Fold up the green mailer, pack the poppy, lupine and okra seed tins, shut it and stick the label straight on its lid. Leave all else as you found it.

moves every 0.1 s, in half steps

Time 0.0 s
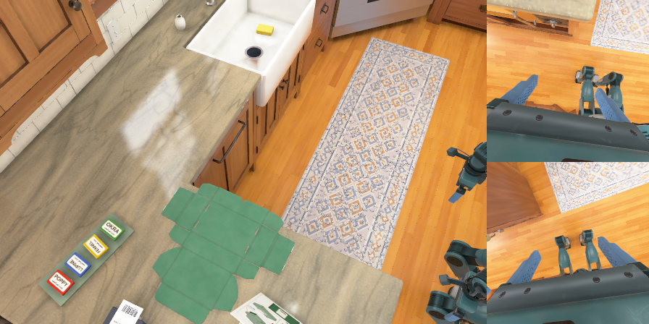C557 R680809417500600501553499585110e744768455 L656822324499600500553501585110e698780263

hold
R500496500 L500496500
R500484500e500484500 L500482500e500484500
R500466500e500466500 L500466500e500466500
R500454500e500456500 L500454500e500456500
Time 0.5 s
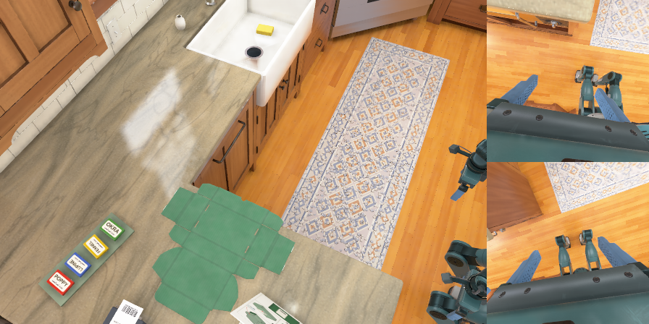C557 R680804417500600501553499585110e744765455 L656817324499600500553501585110e698776263

R500448500e500456497 L500448500e502452501
R500452500e500456497 L500452500e502454501
R500458500e500458500 L500458500e500458500
R500462500e500460500 L500462500e500460500
R500462500e500460500 L500462500e500462500
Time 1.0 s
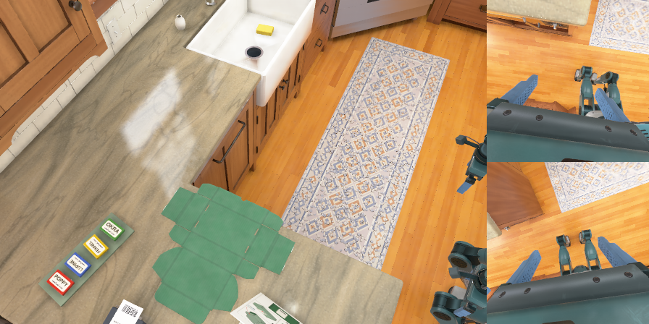C557 R680791417500600501553499585110e744753454 L656804324499600500553501585110e698763263

R500464500e500462500 L500464500e500462500
R500470500e500464503 L500472500e498466499
R500486500e499476504 L500486500e497480497
hold
hold
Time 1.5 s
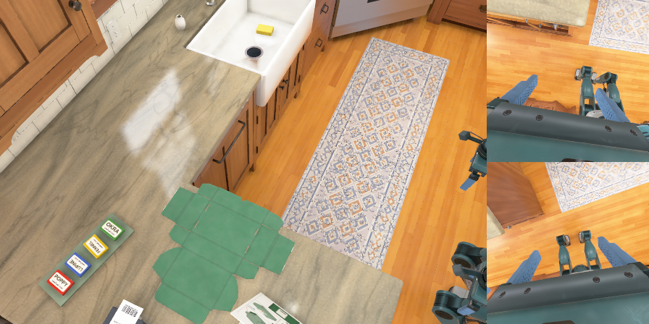C557 R680787417500600501553499585110e744745455 L656799324499600499553501585110e698757263

hold
hold
hold
B503500499
B510499498
B518499496
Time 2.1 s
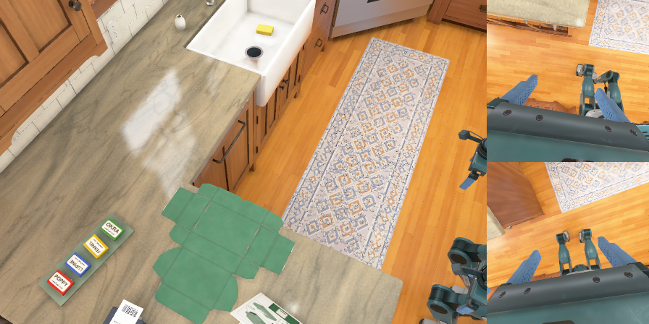C557 R680786418500600501553499585110e743745456 L655799325499600500553501584110e696757264

B526498493
B534498491
B541497490
B547497488
B552496487
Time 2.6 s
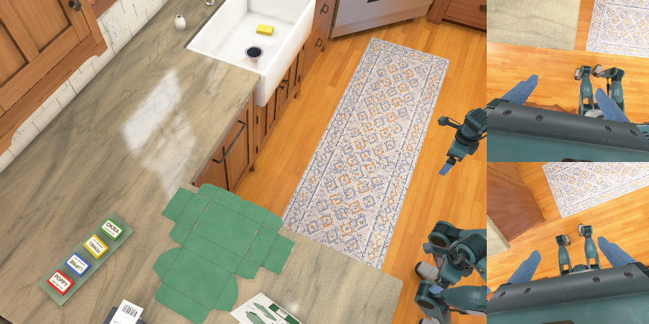C557 R665786433500600501556499583110e730745469 L637799341499600500556501583110e677757278

B557496485
B562495484
B565495483
B568495483
B569495483
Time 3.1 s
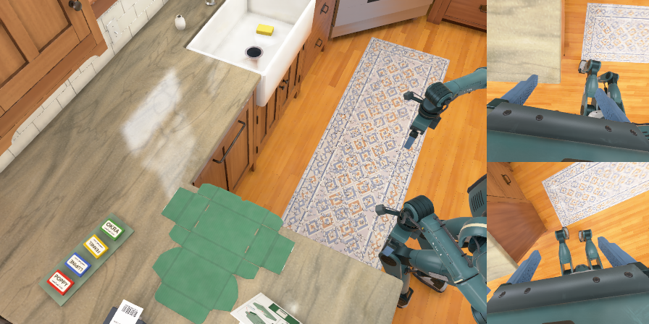C557 R642786461500600501561499579110e709745492 L609799370499600500561501579110e644757305

B569494483
B569494482
B568495482
B565495483
B561495485
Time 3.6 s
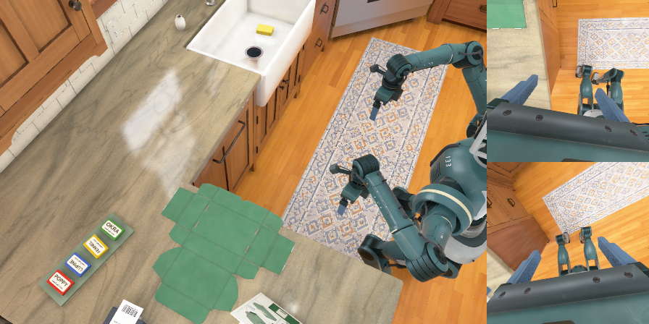C557 R619787493500600501567499575110e688745519 L579799404499600500567501575110e611757337

B558496486
B553496487
B547496488
B540497489
B533498491
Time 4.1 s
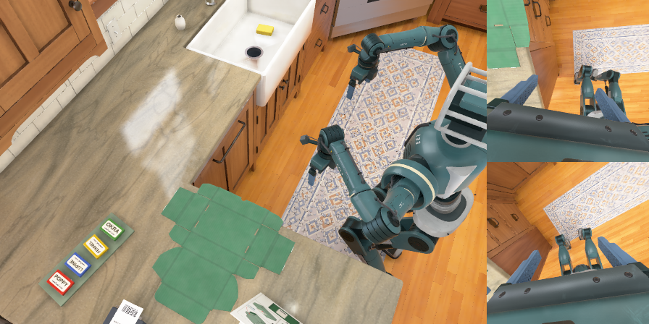C557 R603787517500600500570500571110e674745540 L559799431499600499570501571110e587757362

B526499493
B518499496
B511499498
B505500499
B505504499
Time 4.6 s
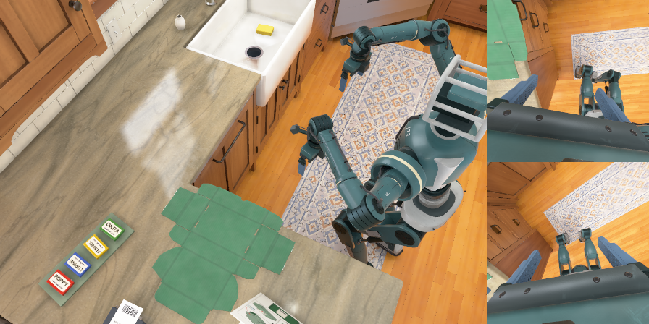C557 R598787525500600500571500570110e669745547 L553799440499600500571501570110e580757370

B510508500
B518513500
B526518500
B532523500
B536526500
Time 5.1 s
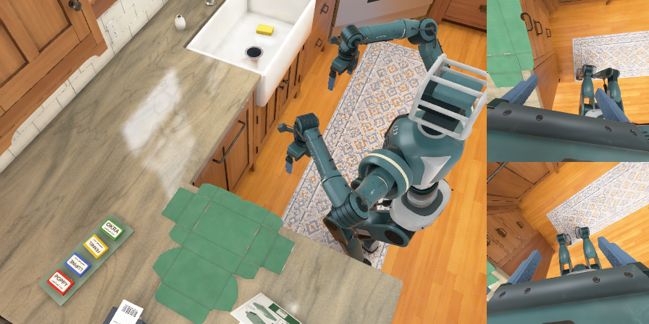C557 R585786527500600501571500570110e656745549 L540799442499600500571501570110e566757372

B540529499
B544532499
B547534499
B549535500
B550536500
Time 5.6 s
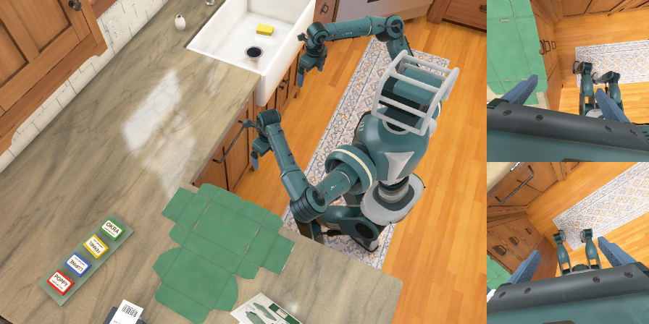C557 R555786532500600501571499570110e626745554 L510799447499600500571501570110e536757378

B550536500
B549536499
B547534499
B545533499
B541530500
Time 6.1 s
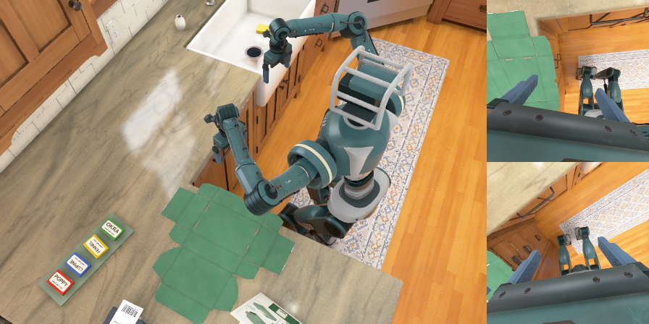C557 R523787538500600501572499570110e594745560 L477799453499600500572501570110e503757384

B537527500
B533523500
B527519500
B521515500
B514510499
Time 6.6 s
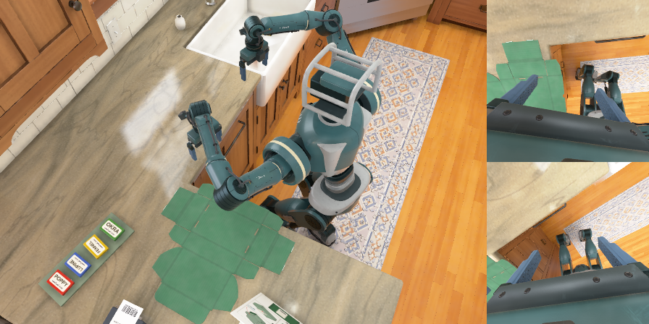C557 R502787542500600501572499570110e573745563 L456799457500600500572501570110e483757387

B507505499
hold
B500501501
B501501501
B503502500
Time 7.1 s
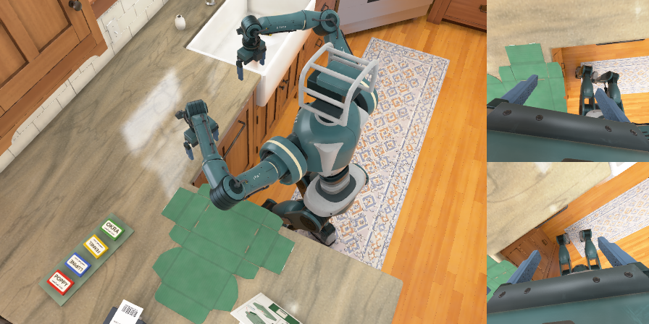C557 R500786542500600501572499570110e571745564 L454799457499600500572501570110e481757388

B504502499
B504503500
B504503500
B505504500
B506504500
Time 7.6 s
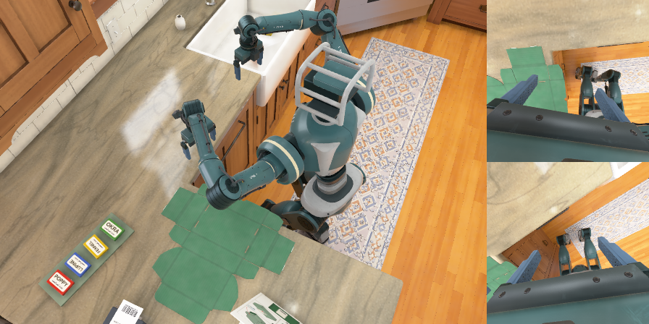C557 R498786542500600501572499570110e568745564 L452799457499600500572501570110e478757388

B506505500
B507505500
B507505500
B507505500
B508506500
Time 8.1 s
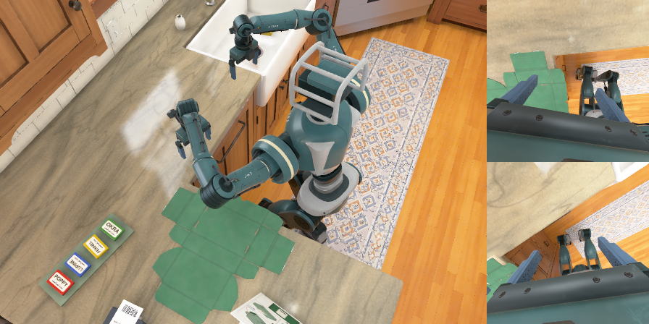C557 R493786543500600501572499570110e564745565 L447799458499600500572501570110e473757389

B508506500
B508506500
B508506500
B509506500
B509506500
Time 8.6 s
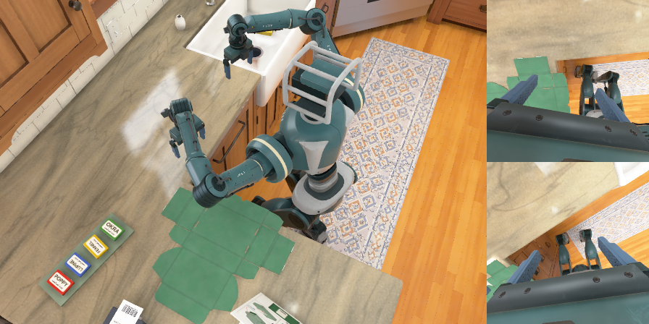C557 R487786544500600501572499570110e558745566 L441799459499600500572501570110e468757390

B508506500
B508506500
B508506500
B508506499
B508506499
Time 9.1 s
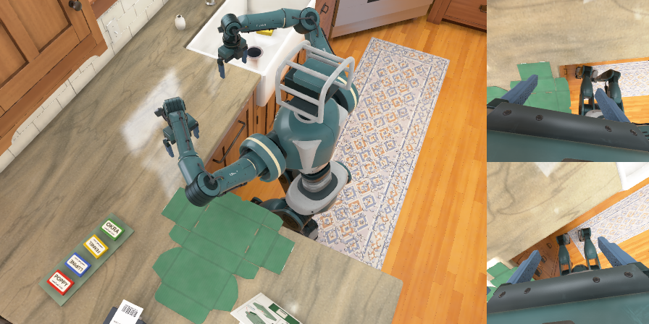C557 R482786545500600501572499570110e553745567 L436799460499600500572501570110e462757391

B508505500
B507505500
B506505500
B506504500
B506504500
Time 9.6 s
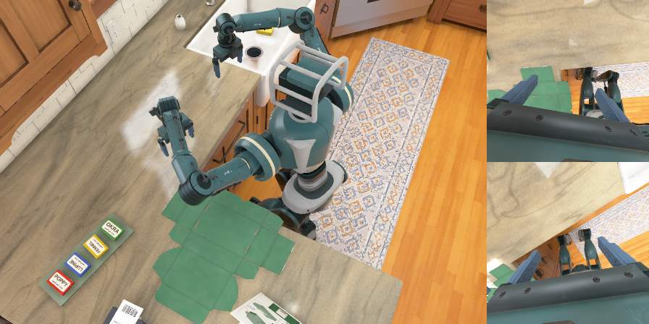C557 R477786546500600501572499570110e548745568 L431799461499600500572501570110e457757392

B505503500
B504503500
B503503500
B502502500
B502501500
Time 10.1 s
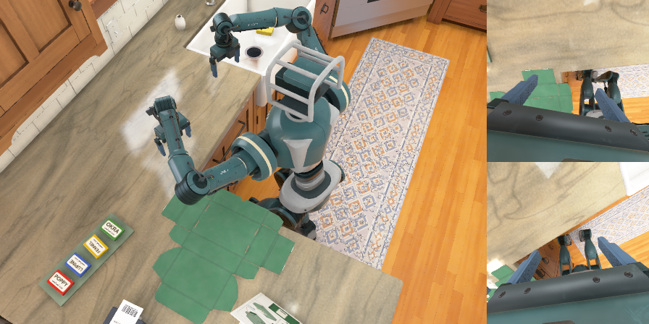C557 R474786547500600501572499570110e545745568 L428799462499600500572501570110e455757392

hold
hold
hold
hold
hold
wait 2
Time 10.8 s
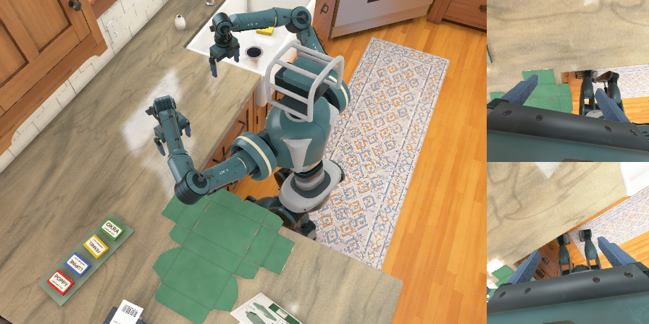C557 R474786547500600501572499570110e545745568 L428799462499600500572501570110e454757392

hold
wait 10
L478510476494510500493
L455520451487520499500
L443526434483526498500e502510491
L438528428480530499500e515488495
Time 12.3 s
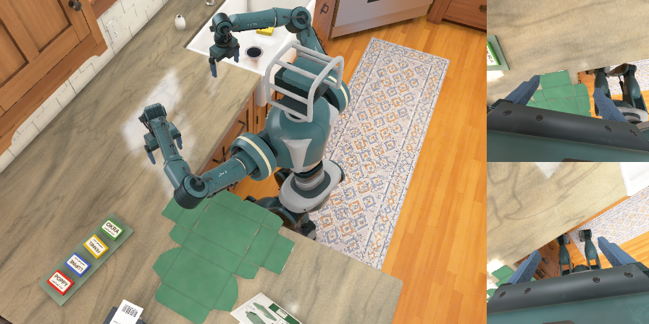C557 R474787547500600501572499570110e545745568 L419804451499600490582506557103e454760391

L435528425479532500500e513488498
L429530423479532500500e504498498
L428532421480532499500e506492502
L431530421480532499500e502492504
L431528421479532500500e494504500
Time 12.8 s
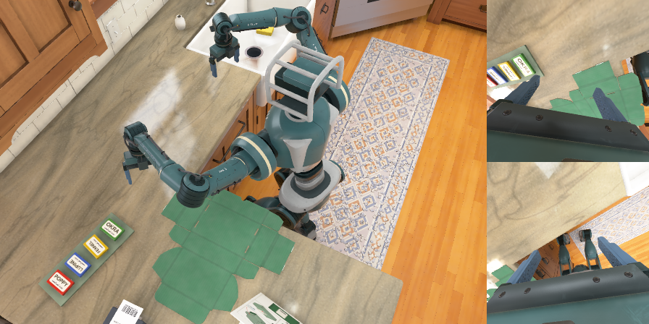C557 R474786547500600501572500570110e545745568 L400811429495596472595513528103e455758391

L429530423480532501500e490512499
L428530424480534501500
L428528424477534502500
L428530421477532502500
L427530423479532500500
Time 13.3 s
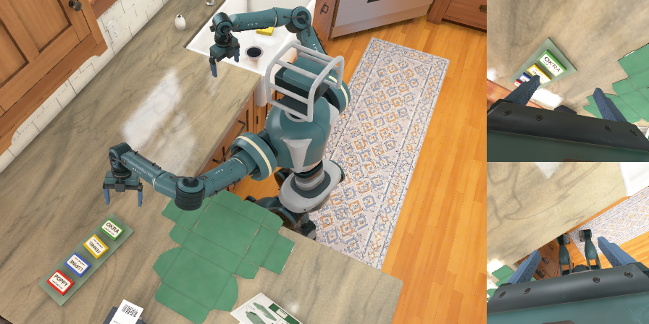C557 R474786547500600501572500570110e545745568 L380820408485589457599514496103e452763391

L427528423479532500500
L428528424479532500500
L428528424479534500500
L427530426480534501500
L427528426480532501500
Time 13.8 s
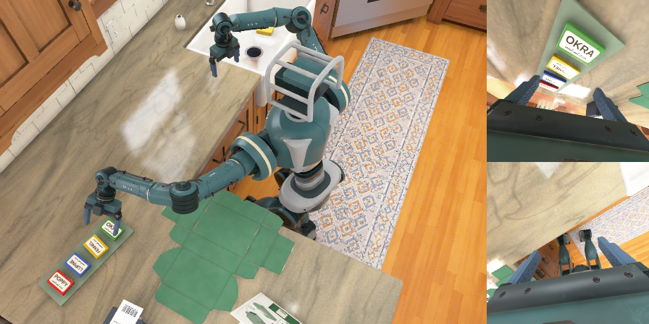C557 R474786547500600501572500570110e545745568 L361827387471580448593509464103e447770391

L431528424479532500500
L434526427480532501500
L441522433483528501500
L454516447486522501500
L465512461489516501500
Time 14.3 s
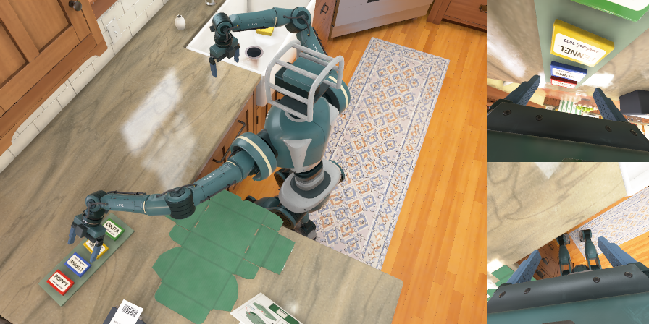C557 R474786547500600501572499570110e545745568 L346833369459572444581501441103e442780391

L480506480493510502500
hold
hold
hold
hold
hold
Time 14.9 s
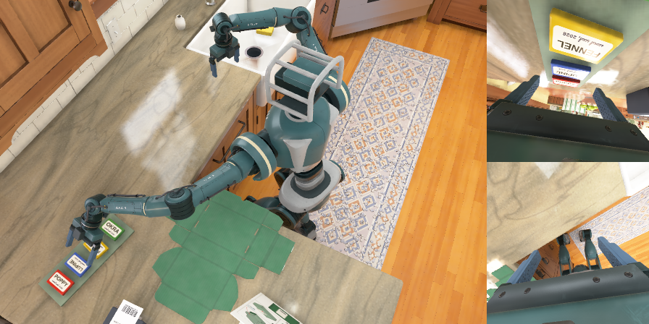C557 R474786547500600501572499570110e545745568 L344834368457571444579500439103e442781391

L489518488
L482536479500498500500
L483550477
L489544482
L495532490
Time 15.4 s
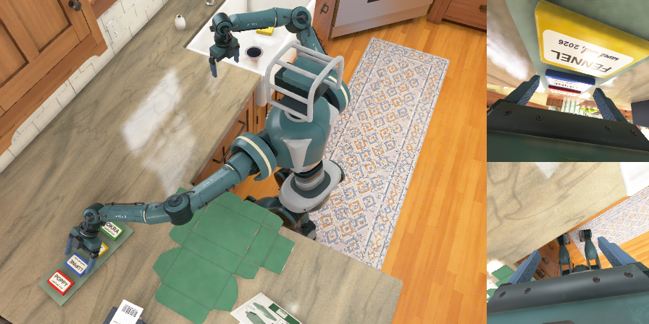C557 R474786547500600501572499570110e545745568 L341844363457571444580500440103e439793392

L498522496
L498514499
hold
hold
L498506499503500500477
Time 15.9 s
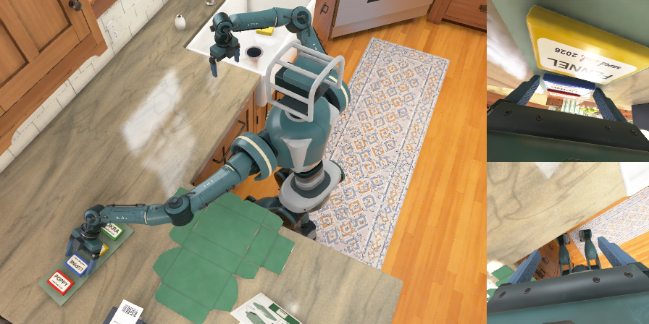C557 R474786547500600501572500570110e545745568 L341845363457570443580500440102e438796392

hold
L499506502500500500500
hold
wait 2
L499502502
L502484510
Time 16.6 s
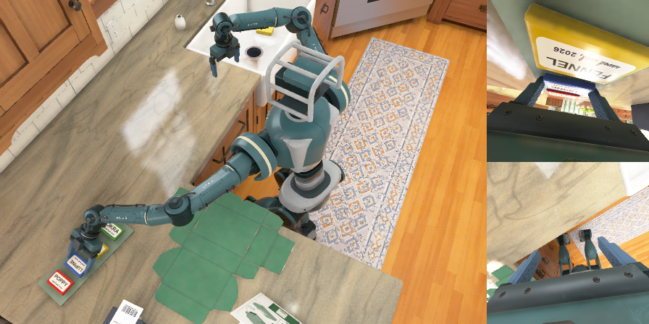C557 R474786547500600501572499570110e545745568 L341845363457570443580500440084e438796392

L507460519502504501500
L521446534500508500500
L530450550501510498500
L533466571501514498500
L529478589501518498500
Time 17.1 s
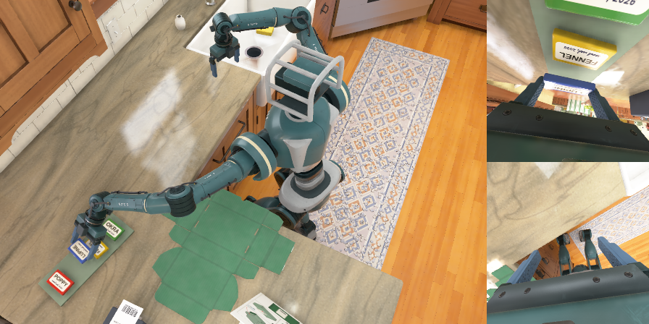C557 R474786547500600501572499570110e545745568 L346834375453571447574500433084e444775391

L518488601500520500500
L507496607500520500500
L502500613500520500500e487502512
L501502612500520500500e483508514
L499502613500520500500e478516516
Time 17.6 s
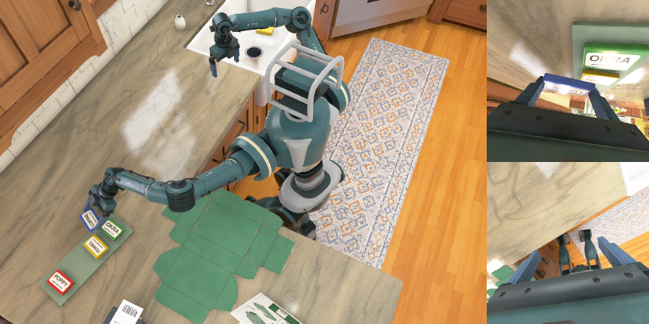C557 R474786547500600501572499570110e545745568 L349833404444570457561500420084e443772394

L498502612503520500500e476522519
L498504612503520500500e474514527
L500502609500520500500
L507504604499520502500
L515508598502520501500
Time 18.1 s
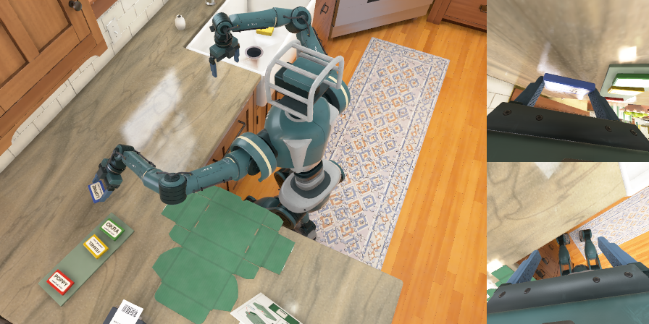C557 R474786547500600501572499570110e545745568 L349834435437570468545499411084e436773402

L528514583503520500500
L541518562501518498500
L544518541500514500500
L538516523500510500500
L523510510
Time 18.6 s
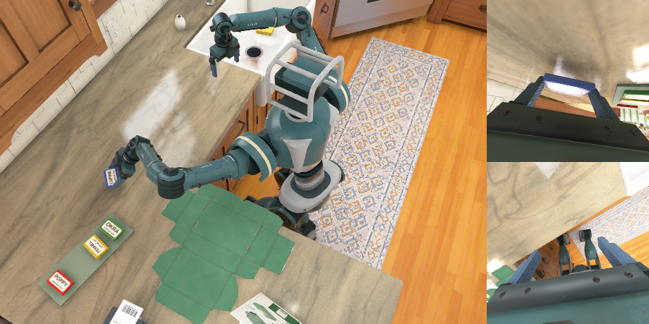C557 R474786547500600501572499570110e545745568 L359838451433571478531500405084e435772404

hold
L501500498500500500500
hold
L500500500
L500504500
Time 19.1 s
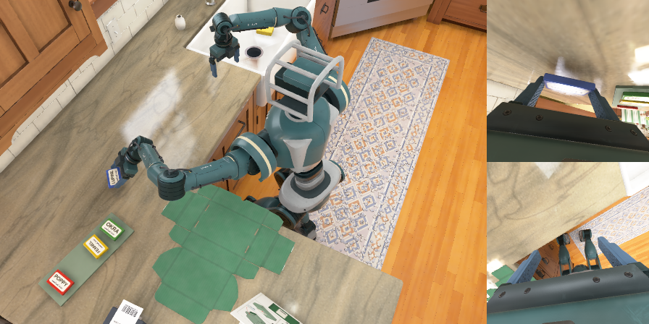C557 R474786547500600501572499570110e545745568 L360839451433571479530500405084e435772404

L500518500
L500532500
L498534499
L500528500
L500520500
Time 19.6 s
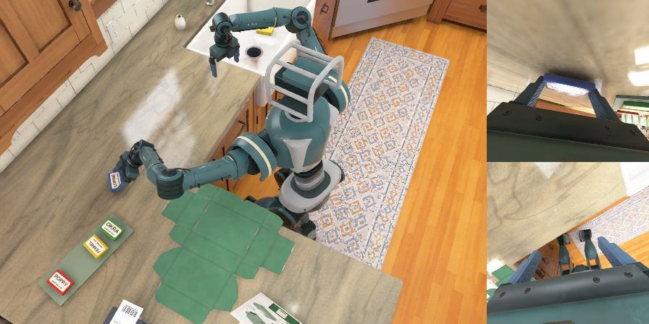C557 R474786547500600501572499570110e545745568 L360846451433571478531500405084e433774405

L500512500500500500519
L500506500
hold
hold
L500496500
